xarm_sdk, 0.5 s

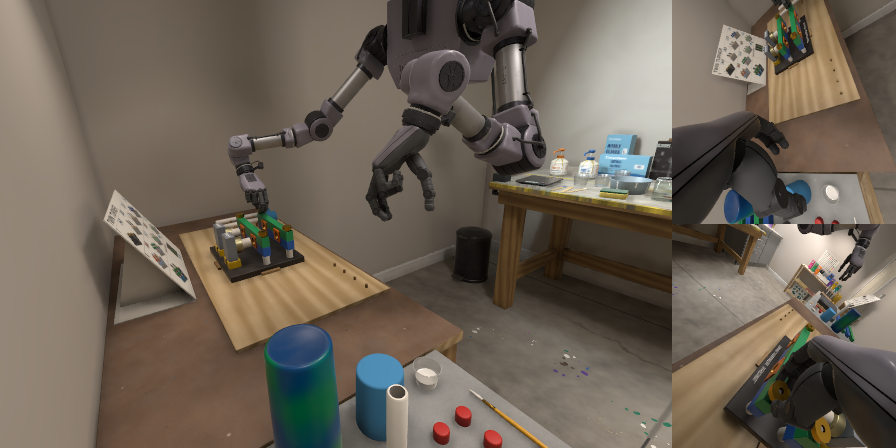R 485 -398 142, 2 0 -100, -11 99 0, 20, tips 14 30 124, 22 66 125, 5 64 124, -11 40 61, -27 38 55. L 450 343 298, 4 37 -93, -52 80 30, 65, tips 15 -7 125, 24 -86 125, 5 -87 125, -11 -40 66, -27 -37 60. Base. Camera 845 755 466, -49 -81 -32, -85 53 -5
right.set_servo_cartesian([485.0, -397.6, 141.5, -179.8, 1.2, -173.4])
right.set_gripper_position(178)
right.move_thumb(14.2, 29.8, 123.9)
right.move_index(22.2, 66.3, 125.4)
right.move_middle(5.0, 63.6, 123.9)
right.move_ring(-11.4, 39.9, 60.7)
right.move_little(-27.1, 37.6, 54.6)
left.set_servo_cartesian([450.0, 342.6, 298.2, 162.1, 13.2, -151.2])
left.set_gripper_position(573)
left.move_thumb(15.2, -7.1, 124.6)
left.move_index(24.1, -86.5, 125.3)
left.move_middle(5.0, -87.3, 125.1)
left.move_ring(-11.3, -40.3, 66.0)
left.move_little(-27.0, -37.5, 59.5)
base.move(0.0, 0.0, 0.0)

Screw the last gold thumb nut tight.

right.set_servo_cartesian([484.4, -397.0, 141.4, -181.0, 0.4, -234.8])
right.set_gripper_position(49)
right.move_thumb(17.0, 45.5, 118.9)
right.move_index(21.2, 55.8, 122.5)
right.move_middle(5.0, 60.1, 122.9)
right.move_ring(-11.4, 41.1, 56.9)
right.move_little(-27.2, 38.8, 52.1)
left.set_servo_cartesian([449.9, 342.8, 297.7, 162.0, 13.3, -151.2])
left.set_gripper_position(574)
left.move_thumb(15.3, -7.1, 124.5)
left.move_index(24.5, -86.3, 125.6)
left.move_middle(5.0, -87.8, 125.2)
left.move_ring(-11.3, -40.3, 65.3)
left.move_little(-27.1, -37.2, 59.8)
base.move(-0.1, 0.1, 0.0)
